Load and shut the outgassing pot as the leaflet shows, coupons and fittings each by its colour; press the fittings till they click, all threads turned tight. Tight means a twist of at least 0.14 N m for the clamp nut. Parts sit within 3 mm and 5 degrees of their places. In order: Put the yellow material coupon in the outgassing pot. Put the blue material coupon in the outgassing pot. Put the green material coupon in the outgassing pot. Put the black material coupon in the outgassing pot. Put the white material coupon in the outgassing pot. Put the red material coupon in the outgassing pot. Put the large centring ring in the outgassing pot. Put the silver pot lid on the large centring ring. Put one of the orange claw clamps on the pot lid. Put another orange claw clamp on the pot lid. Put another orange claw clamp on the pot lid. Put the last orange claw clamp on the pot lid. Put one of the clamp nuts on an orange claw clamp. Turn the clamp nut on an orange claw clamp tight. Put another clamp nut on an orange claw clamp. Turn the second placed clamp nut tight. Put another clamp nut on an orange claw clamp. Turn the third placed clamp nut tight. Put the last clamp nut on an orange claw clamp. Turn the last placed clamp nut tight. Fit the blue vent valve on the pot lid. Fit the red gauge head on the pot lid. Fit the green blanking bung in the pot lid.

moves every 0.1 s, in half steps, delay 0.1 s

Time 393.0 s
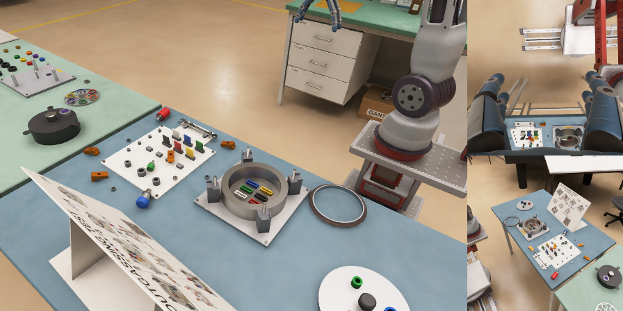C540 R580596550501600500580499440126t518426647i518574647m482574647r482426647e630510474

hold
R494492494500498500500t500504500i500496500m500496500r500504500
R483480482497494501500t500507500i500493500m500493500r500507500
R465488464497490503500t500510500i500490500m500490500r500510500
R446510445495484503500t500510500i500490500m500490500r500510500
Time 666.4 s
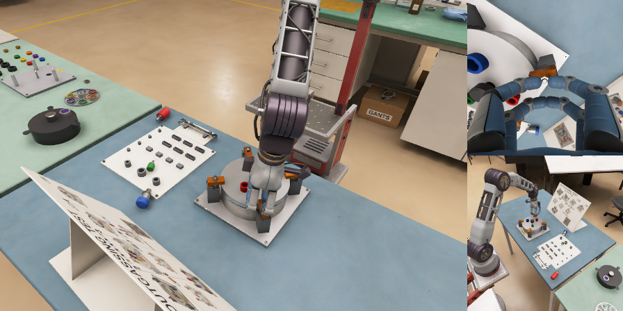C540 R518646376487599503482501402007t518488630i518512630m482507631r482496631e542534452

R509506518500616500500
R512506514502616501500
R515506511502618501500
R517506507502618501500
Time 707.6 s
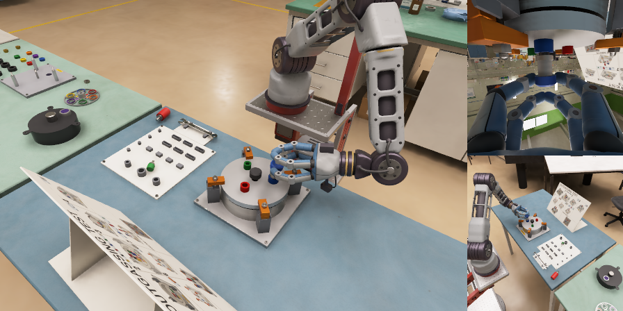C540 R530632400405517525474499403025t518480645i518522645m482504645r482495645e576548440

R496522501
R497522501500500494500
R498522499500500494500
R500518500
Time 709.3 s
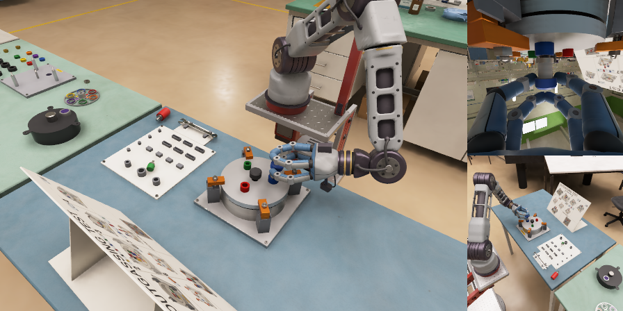C540 R530633400405520525474499403024t518481645i518521645m482504645r482495645e575546440

R497520501499500491500
R497520501
hold
Rt500524487i500462476m500459467r500541467
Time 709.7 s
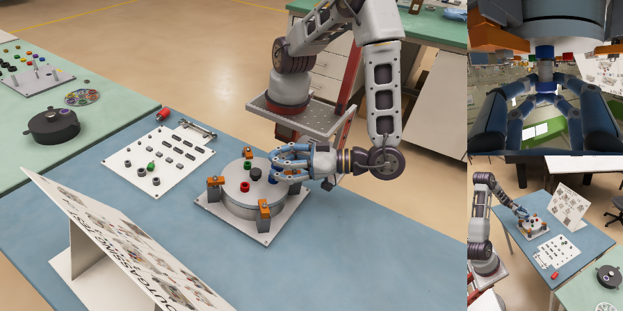C540 R529635400406524525474499403011t518487642i518515644m482504645r482495645e574546441

hold
R503506499502500501500
R504500499504500508500
R506492500505500512500
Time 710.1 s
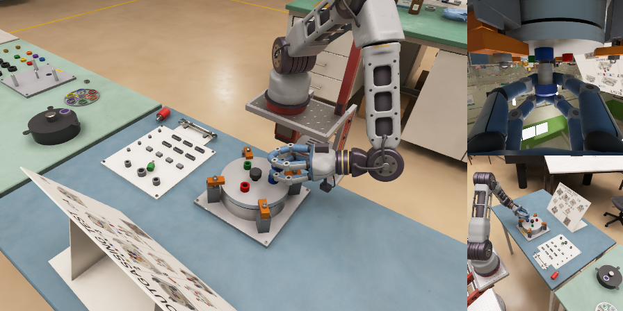C540 R529635400406524525474499403012t518487643i518515644m482504645r482495645e575546441

R504490499505500512500
R504488499503500509500
hold
R502500501501500498500t500517491i500473482m500457466r500543466
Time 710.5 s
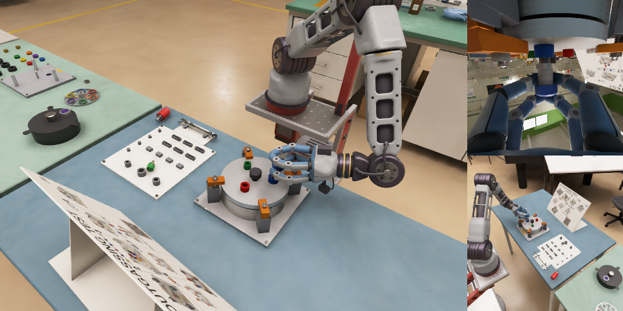C540 R530633400405515526474499403000t518495640i518504640m482504645r482495645e576548439

R497508501498500493500
R497508501499500491500t500488507i500511507m500501502r500498502
R498506499t500492506i500507506m500500501r500501501
Rt500495505i500505506r500501501
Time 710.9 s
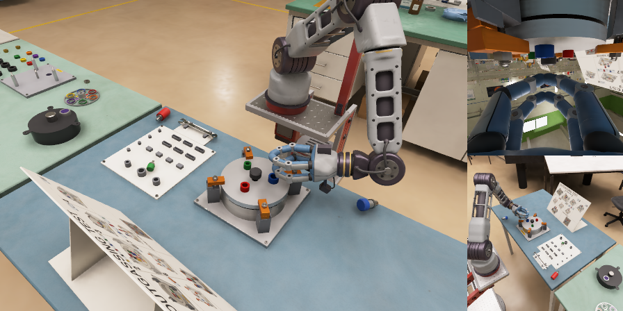C540 R530634400405519525474500403000t518493642i518504641m482505646r482495646e575547440

R500502500498500499500t500502501i500500502
Rt500505500i500496500
Rt500505500i500494500
Rt500505500
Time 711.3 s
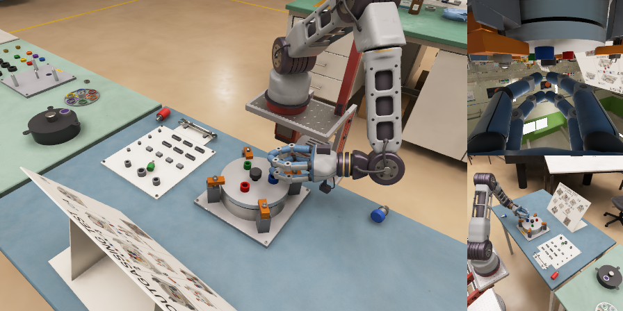C540 R530635400405520525474499403003t518490646i518509647m482507647r482493648e575547440

Rt500505500m500497499
Rt500512494i500483491m500480490r500520490
Rt500515492i500478487m500476487r500524487
Rt500507496i500488494m500487494r500513494
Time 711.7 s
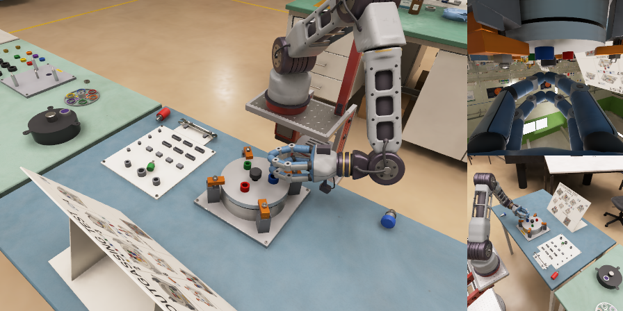C540 R530635400405520525474499403000t518494647i518506647m482506647r482494647e575547440

Rt500502499i500495498m500494497r500506497
Rt500502499r500505497
Rt500502499i500496498m500494497
Rm500494497
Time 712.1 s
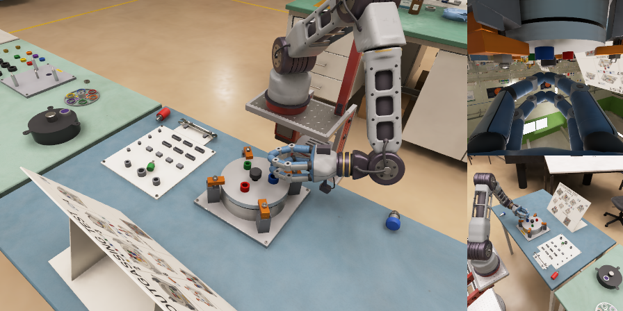C540 R530635400405520525474499403000t518493647i518505647m482506647r482494647e575547440

R503498499i500496498m500495498r500505498
R514484496499494496500t500496499i500503499m500502499r500498499
R530474493498488487500t500485500i500516500m500515500r500485500
R557484485495476475500t500478500i500524500m500524500r500476500
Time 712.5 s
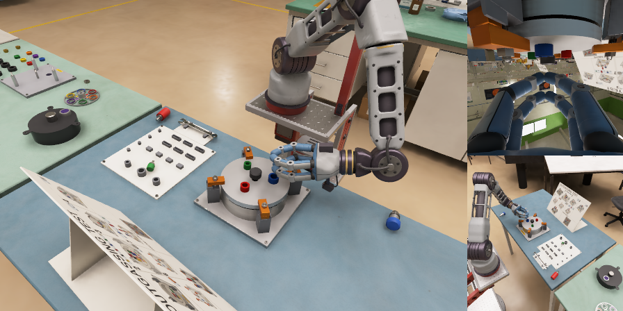C540 R532633400405522522477500403000t518491646i518507646m482507647r482493647e576546441

R581504476495464463500
R595514472496454453500
R597518466501448444500
R598520462509442438500m500501500r500499500
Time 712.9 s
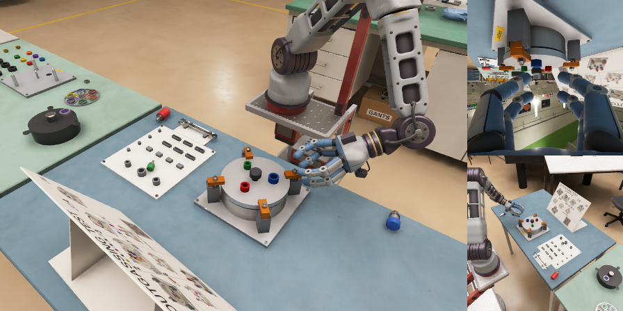C540 R550635394413550495506500400042t518471646i518529646m482529647r482470647e581535454

R596524461517438434500
R594524463522440438500
R591522460526442443500t500501500i500499500m500499500r500501500
R590524455530446451500
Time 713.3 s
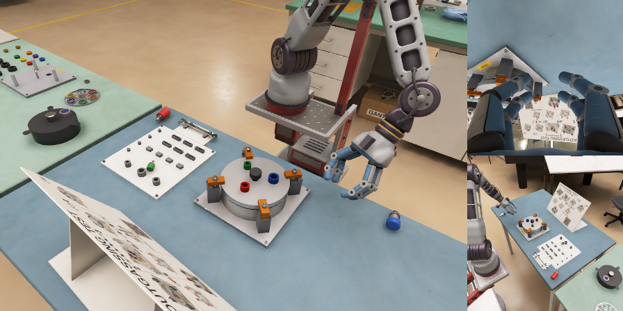C540 R572641385452584475548502412044t518470646i518530646m482530647r482470647e577525466

R592526454533448456500
R599530454534452460500
R598534456534456467500
R578542466527466475500
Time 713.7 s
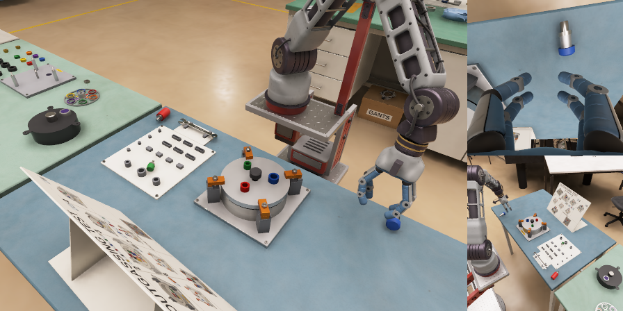C540 R594647376487598487577502437042t518471646i518529646m482529647r482471647e577530459

R547548479518478485500
R520538492511490491500
R505520497
hold
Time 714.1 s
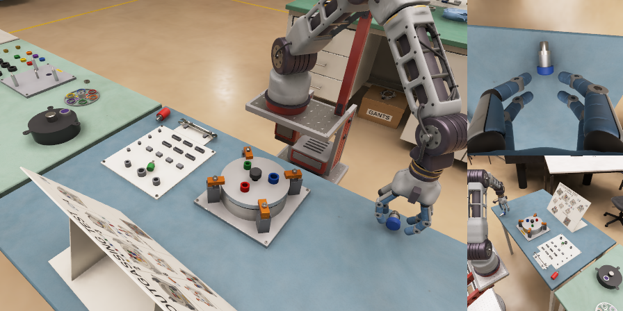C540 R603655373497600498586501448042t518471646i518529646m482529647r482471647e580540448

hold
R500514500500498500500
R501528498500496500500
R501534498500496500500
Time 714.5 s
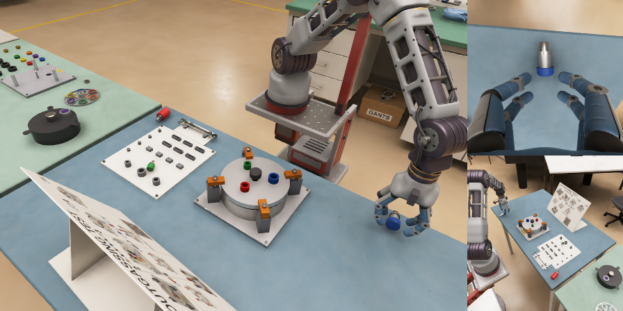C540 R603657373498600498586501449042t518471646i518529646m482529647r482471647e580540448

R500528500
R500522500
R499516502
R499508502
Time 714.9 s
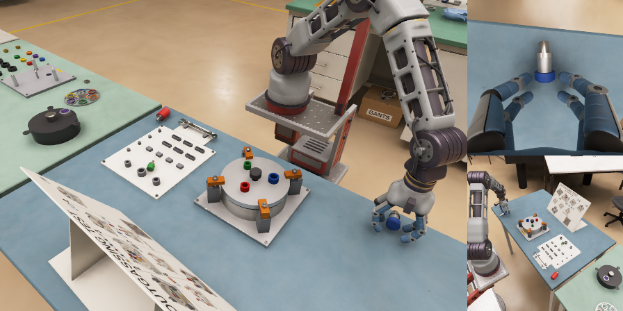C540 R603663373498600498587501450042t518471646i518529646m482529647r482471647e581543445

R500502500
hold
Rt500503500i500497500m500496500r500504500
Rt500504500i500495500m500494500r500506500
Rt500504500
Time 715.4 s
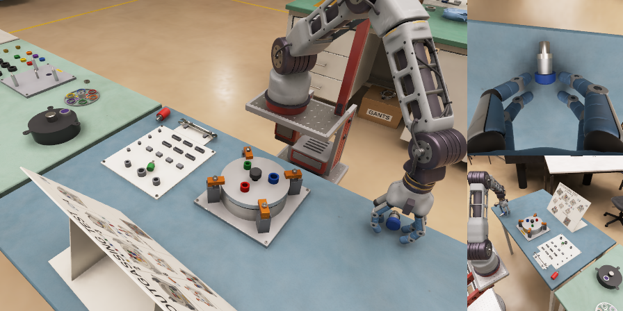C540 R603664373498600498587501450041t518472646i518529646m482529647r482471647e581544445

Rt500504500i500495500m500494499r500506499
Rt500504500i500495500m500494499r500506499
Rt500501500i500495500m500495500r500505500
Rt500499500i500501500m500496500r500504500
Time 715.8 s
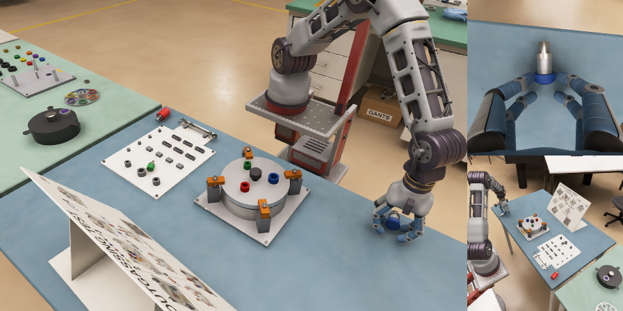C540 R603664373498600498587501450031t518476646i518524647m482521646r482479646e581543445

Ri500501500m500496501r500504501
Rm500495500r500505500
Rm500495500r500505500
Rm500494500r500506500
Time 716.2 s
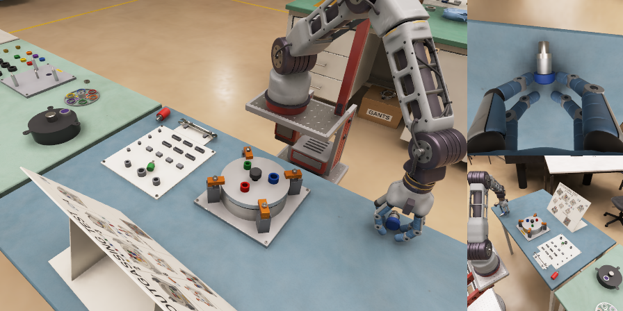C540 R603664373498600498587501450033t518475647i518524647m482516647r482484647e581543445

Rm500495500r500505500
Rm500495500r500505500
Rm500494500r500506500
Rm500494500r500505500
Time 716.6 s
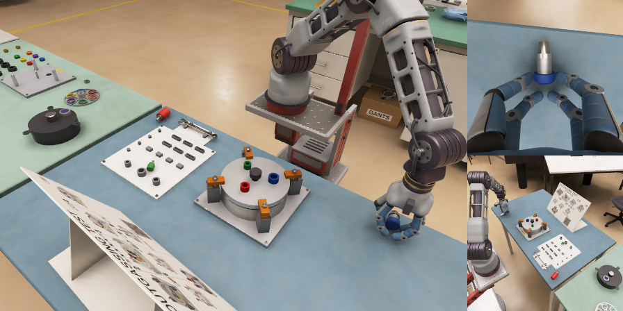C540 R603664373498600498587501450033t518475647i518524647m482510647r482490647e581543445

Rt500501500i500497499m500498499r500502499
Rt500509498i500487497m500490495r500510495
Rt500516495i500477492m500481489r500520489
Rt500520493i500473489m500475486r500525486
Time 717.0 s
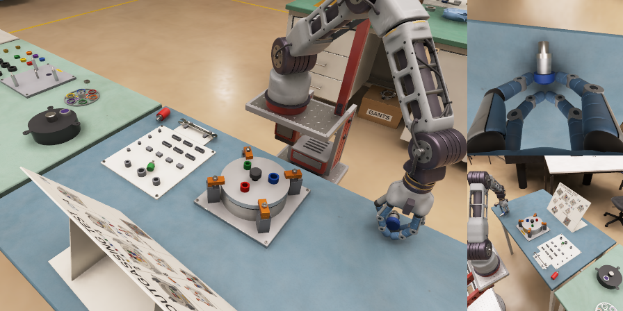C540 R603664373498600498587501450030t518476647i518522646m482506646r482493646e581543445

Rm500476486
Ri500474489
hold
hold
R495476503497504501500
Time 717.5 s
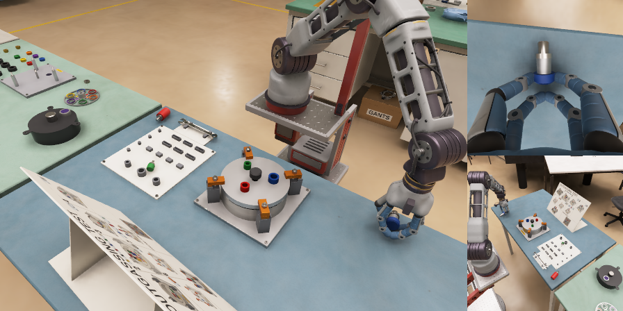C540 R603664373498600498587501450027t518477647i518521646m482505646r482495646e581544445

R483450507492510506500
R451438522481522515500
R419440535469534524500
R407444542465542531500
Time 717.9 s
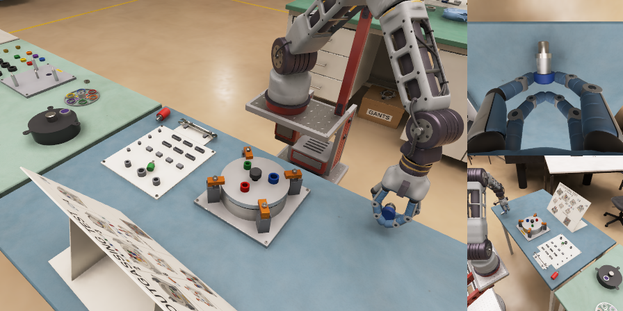C540 R595654376489599488580501440027t518477647i518521646m482505646r482495646e579536452

R409452542465544537500
R414456540467548544500
R416456538467552550500
R414454538469556557500
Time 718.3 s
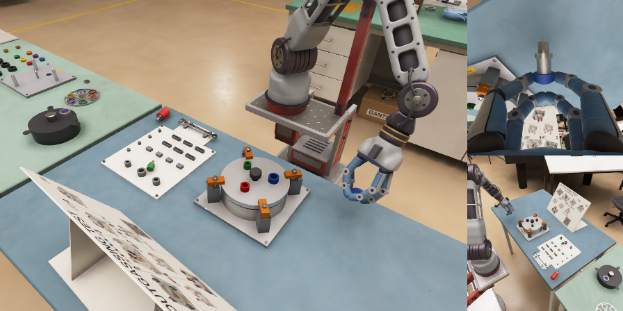C540 R575643384456586473555502416027t518477647i518521646m482505646r482495646e576526465

R410452538473562565500
R406454537479564571500
R403454534490562572500
R402456532498558566500
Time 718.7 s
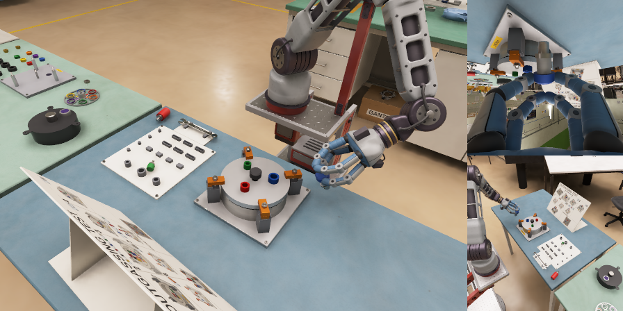C540 R554631392414550490512500401027t518477647i518521646m482505646r482495646e582530460

R402462530503550558500
R414476527506540548500
R440506518506528533500
R468524509505516518500
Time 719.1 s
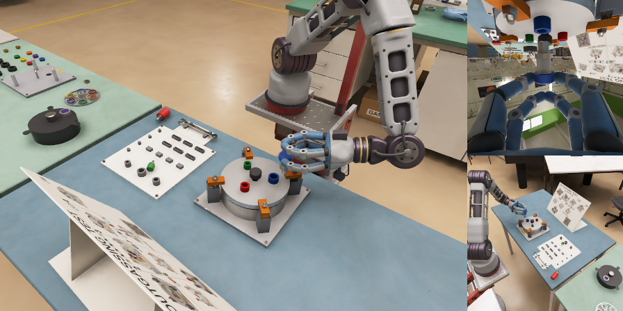C540 R534624399403515521479500402027t518477647i518521646m482505646r482495646e578541446

R486516504
R496504501501502503500
R500500500
hold
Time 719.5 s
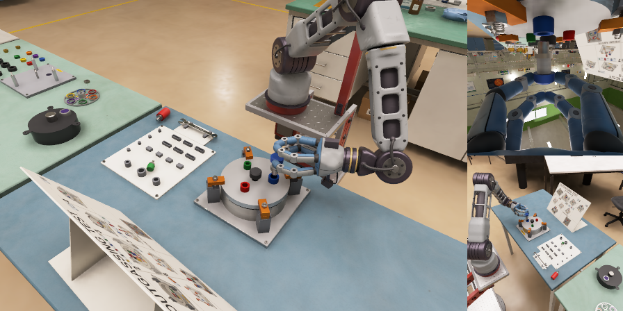C540 R531626400404509526474500403027t518477647i518521646m482505646r482495646e577547440

R500502500
R498506499501500498500
R498510499499500496500
R498512499
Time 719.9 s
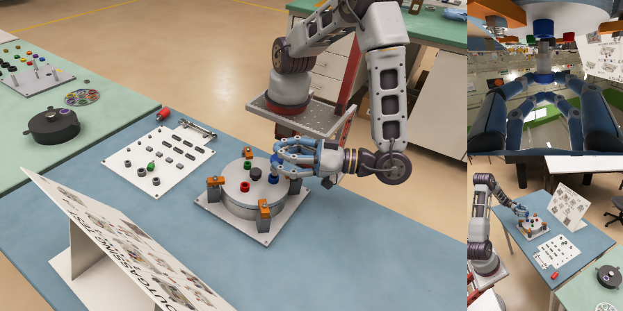C540 R531627400404510526474500403027t518477647i518521646m482505646r482495646e577547440

R500512500
R500510500
R500506500
hold
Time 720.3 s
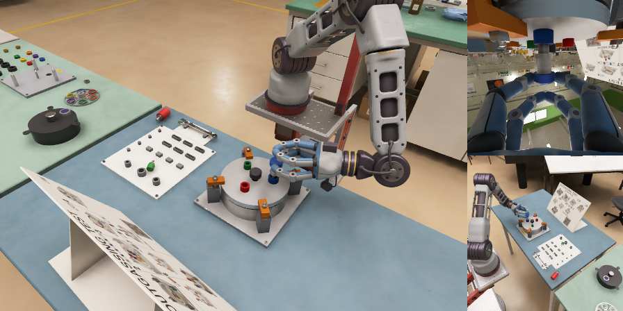C540 R531630400404511526474500403027t518477646i518521646m482505646r482495646e577548439

hold
R500502500
R500506500t500528487i500463481m500466476r500534476
R500506500t500534482i500456473m500460468r500540468
R500508500i500455472m500459467r500541467
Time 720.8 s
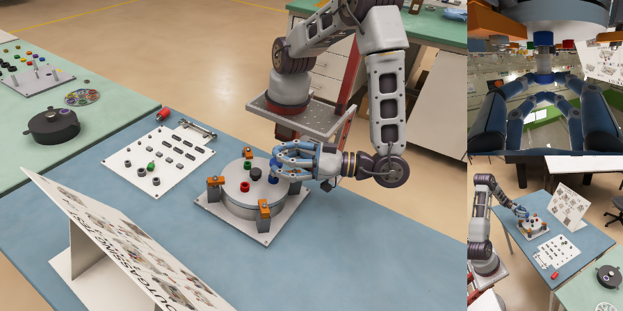C540 R531630399404511526474500403026t518478646i518521646m482505645r482495645e577549439

R500508500501500498500
R500510500499500496500i500454472
R498510499498500493500
R498512499498500493500
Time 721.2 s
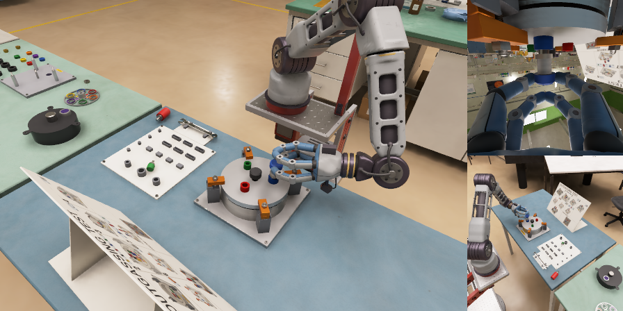C540 R531631399404513526474500403026t518479646i518521646m482505645r482496645e577549439

R497514501499500491500
R497516501497500489500
R497518501499500491500
R497518501500500494500
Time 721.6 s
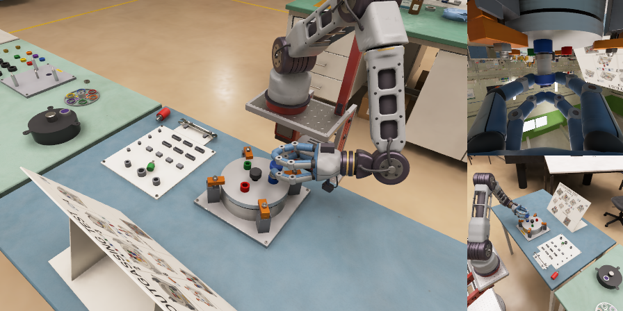C540 R531632399405519526474500403026t517479646i518521646m482505645r482496645e576547440

R497518503500500494500
hold
hold
R501512498
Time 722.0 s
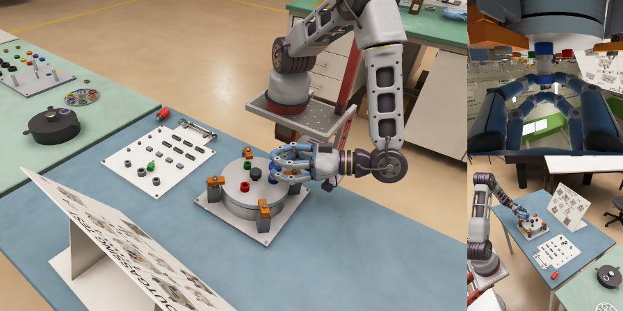C540 R530633400406521526474500403026t517479646i518521646m482505645r482496645e575547441

hold
R503506499503500503500
R503502499504500508500
R503500499505500512500
R505498497504500514500
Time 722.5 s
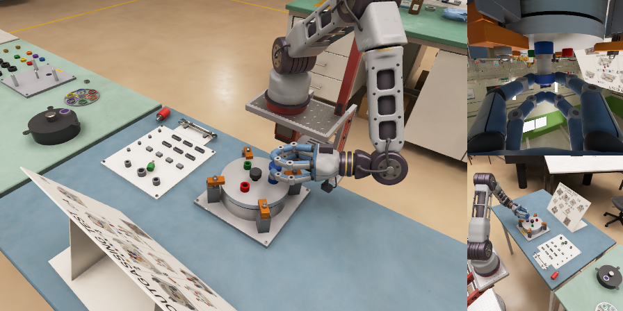C540 R530633400405518526474501403026t518479646i518521646m482505645r482496645e576548440

hold
R503498499501500504500
R503500499
R500502500
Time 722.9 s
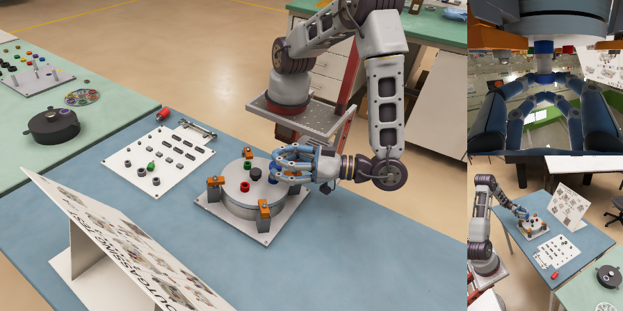C540 R531633400404511526474501403026t518479646i518521646m482505645r482496645e577550438

R500502500
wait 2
Rt500518493i500474489m500476486r500524486
Rt501500500i500499500m500499500r500501500
Rt500499500i500500501m500501500r500499500
Ri500501500
Rt500500499m500500499r500500499
Ri500500499r500500499
Rt500496500i500504500m500504500r500496500
Rt500490501i500509500m500512501r500488501
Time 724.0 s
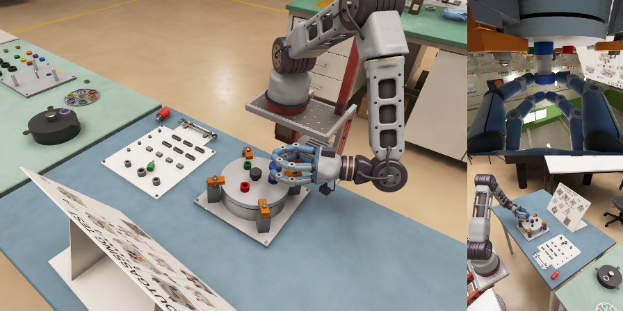C540 R531633399404510526474501403031t518476646i518524647m482507646r482493646e577551437

Rt500489501i500510500m500517501r500483501
Rt500494501i500505500m500518501r500482501
Rt500499500i500501500m500512500
Rt500502500i500498500
